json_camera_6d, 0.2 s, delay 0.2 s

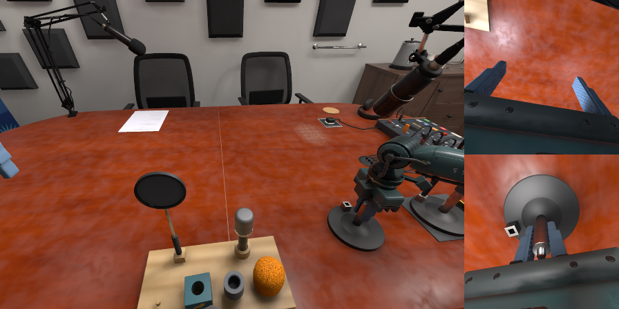R 363 164 556, 0 81 58, 2 58 -81, 21. L -431 28 324, 0 81 58, -100 5 -8, 110. Base. Camera 526, 0 -81 -58
{"right": {"position": [0.363, 0.164, 0.556], "rotation": [1.000, -0.013, 0.021, 0.025, 0.583, -0.812], "gripper": 0.021}, "left": {"position": [-0.431, 0.028, 0.324], "rotation": [0.091, 0.582, -0.808, -0.996, 0.051, -0.075], "gripper": 0.110}, "base": [0.000, 0.000, 0.000]}

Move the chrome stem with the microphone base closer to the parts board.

{"right": {"position": [0.364, 0.164, 0.557], "rotation": [0.987, 0.093, -0.128, -0.158, 0.576, -0.802], "gripper": 0.000}, "left": {"position": [-0.431, 0.028, 0.325], "rotation": [0.091, 0.582, -0.808, -0.996, 0.051, -0.076], "gripper": 0.110}, "base": [0.000, 0.000, 0.000]}
